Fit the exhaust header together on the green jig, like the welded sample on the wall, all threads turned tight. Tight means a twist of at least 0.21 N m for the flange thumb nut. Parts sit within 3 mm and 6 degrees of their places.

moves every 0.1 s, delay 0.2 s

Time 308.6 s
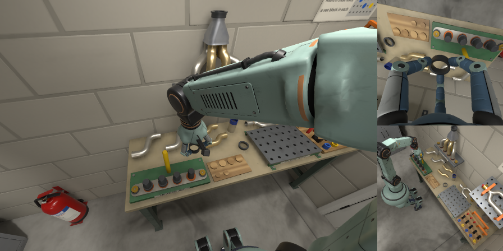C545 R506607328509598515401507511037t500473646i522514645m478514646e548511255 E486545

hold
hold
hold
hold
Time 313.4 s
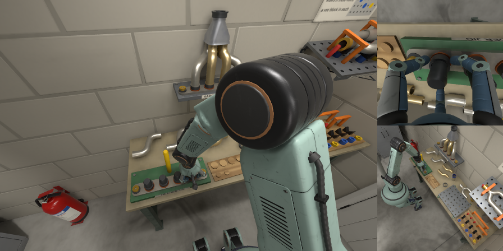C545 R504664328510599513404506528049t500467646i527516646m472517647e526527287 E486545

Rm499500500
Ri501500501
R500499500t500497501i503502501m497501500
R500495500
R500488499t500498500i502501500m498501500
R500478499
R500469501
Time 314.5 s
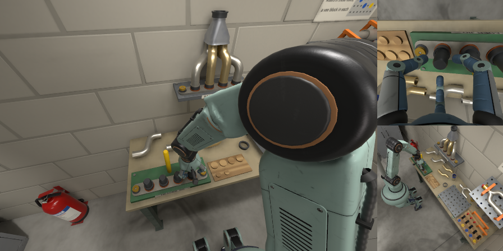C545 R503650330509598515404504527056t500464646i531518647m469518647e532520277 E486545

R483504551505494504500
R482506552506494504500
R481507550507494504500
R480507551507494505500
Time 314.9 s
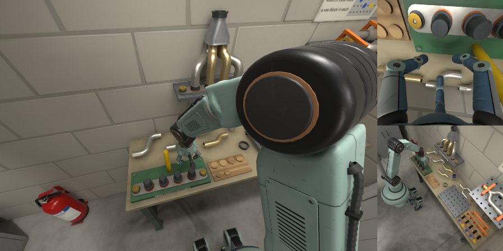C545 R497648348502598521402498519056t500464646i531518647m469518647e529526286 E486545

R479510550506494505500
R479514549507494504500
R480520546507494504500
R482522540507494504500
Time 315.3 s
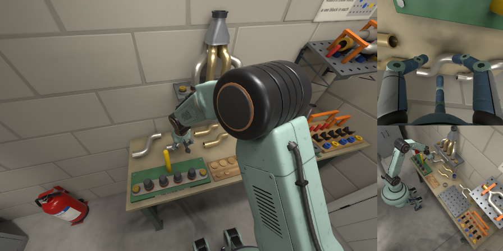C545 R488652371493595529401490510056t500464646i531518647m469518647e524536298 E486545

R487519529505496503500
R492512517503498502500
R496506507502499501500
hold
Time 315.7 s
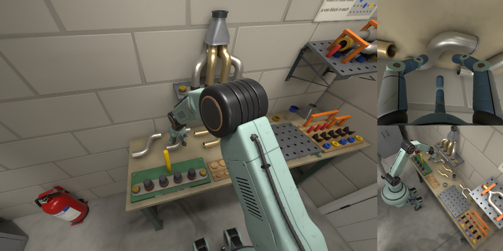C545 R481660386487593535401485502056t500464646i531518647m469518647e521546306 E486545

hold
hold
Rt500489500i494496500m507497500
Rt500484501i496498501m504498501
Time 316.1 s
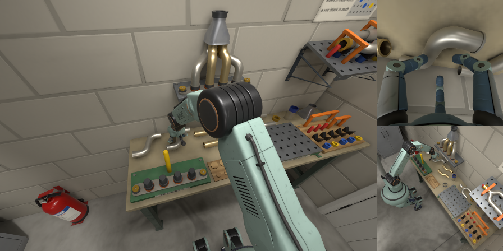C545 R480661387486592537401485501056t500464646i531518647m469518647e520546307 E486545

Rt500484501i496498502m504498502
Rt500485500i496498501m504497501
Ri496497501m504497501
Ri496497501m504497501
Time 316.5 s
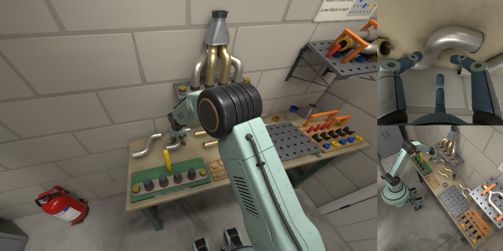C545 R480661387486592537401485501061t500448647i527516648m473516648e520546307 E486545

Ri496497501m504498501
Ri495498501m505498501
Ri494497500m506497500
Ri493496499m507496499
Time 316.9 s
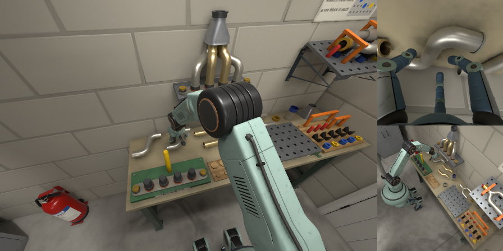C545 R480661387486592537401485501058t500440647i522512649m478513649e520546307 E486545

Ri493496498m507496498
Ri493496498m508496498
Ri493496498m506496498
Rm505497499
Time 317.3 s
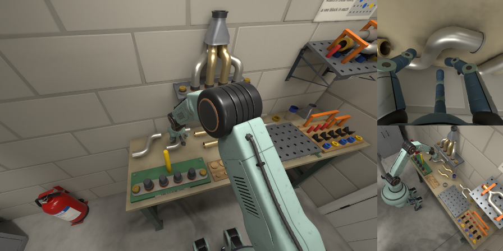C545 R480661387486592537401485501046t500440647i515508648m485509648e520546307 E486545

Rm503498499
hold
hold
hold
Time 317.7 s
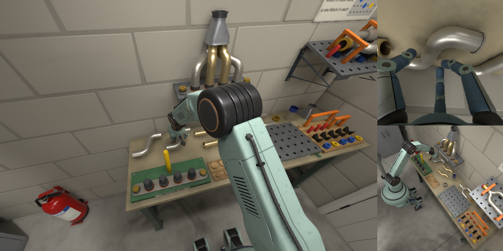C545 R480661387486592537401485501037t500440647i509505647m491505647e520546307 E486545

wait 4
R499509502501500501500
R498518504
R497520506
R497517507
R500513505
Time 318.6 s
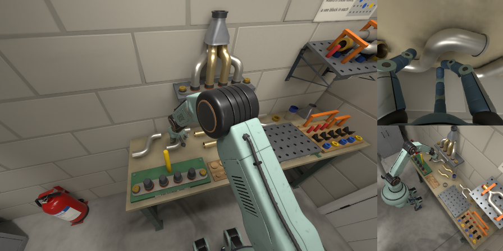C545 R479666388485592537401484501037t500440647i509505647m491505647e519550309 E486545

R503508502
R503503501
hold
hold
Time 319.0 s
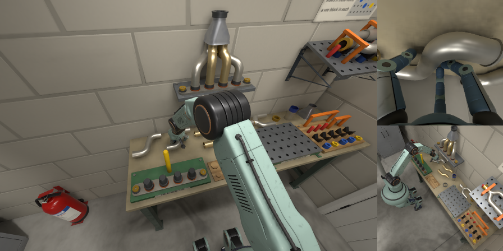C545 R479671390485592537401484501037t500440647i509505647m491505647e519553311 E486545

hold
Rt500508500i496497500m505497500
hold
Ri495497500
Rt500505500m502499499
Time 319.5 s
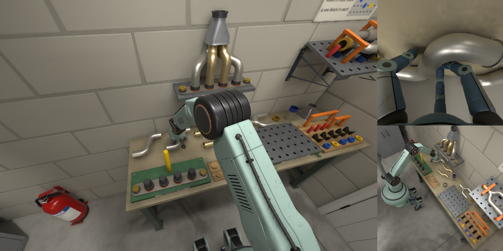C545 R480671390485592537401484501030t500446647i507503647m493504648e519553311 E486545

Rt500505500
Rt500505500
Rt500505500m502500499
Rt500506499i490495494m510495494
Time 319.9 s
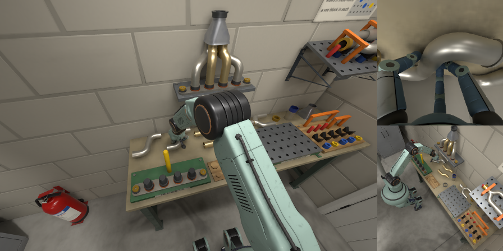C545 R480671390485592537401484501026t500451647i506502648m493503648e519553311 E486545

Rt500519496i476487481m524487482
Rt500530491i465481466m535481467
Rt500533489i463480462m537480463
Rt500534489i462480462m537480463
